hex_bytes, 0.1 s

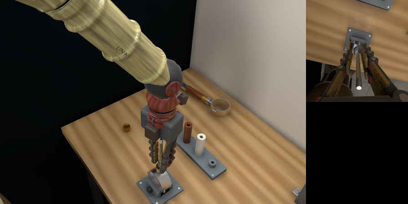R 23 675 491, 0 100 -1, 81 -1 -59, 23. Base. Camera 805, 0 69 73, 100 0 0

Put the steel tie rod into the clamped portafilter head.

8017FA8007FD801552D1B800800800
